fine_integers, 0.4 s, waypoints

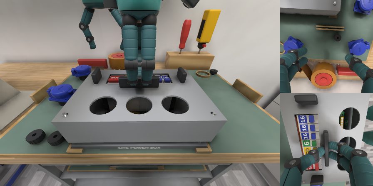R 376 1 119, -4 0 -100, -100 -2 4, 5, tips 0 -11 144, 12 11 145, -12 11 146. L 553 101 138, 1 0 -100, 0 100 0, 79, tips 0 48 146, 12 -47 147, -12 -47 147. Base. Head 0 37. Camera 195 0 215, 80 0 -60, 0 -100 0
37558,59,11909,22214,-21815,-409,465,0,-1102,14406,1151,1093,14548,-1151,1052,14599,55339,10074,13825,51,31358,-48,7872,0,4849,14582,1151,-4725,14681,-1152,-4741,14671,0,0,0,-15,6477

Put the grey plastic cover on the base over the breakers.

37525,39,10891,22180,-21841,-424,0,0,332,13735,1151,-28,14074,-1151,-147,14059,55331,10073,13837,52,31357,-48,7926,0,4860,14577,1151,-4763,14680,-1151,-4807,14664,20,9,3,-24,6455
